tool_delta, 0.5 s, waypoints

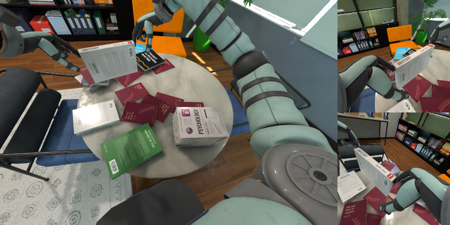R -75 234 425, -23 87 -43, -72 14 68, 40, tips 13 3 104, 12 75 105, 5 37 63. L -249 237 321, 58 80 17, 31 -3 -95, 40, tips 13 -3 104, 13 -74 105, 5 -37 62. Base. Head -26 43. Camera 1232, 9 83 55, 99 -11 0

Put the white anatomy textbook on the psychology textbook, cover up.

R504502501501501498502t500500500i506504500m500500500 L503500502499501502502t501500500i505495500m500500500 B491499488
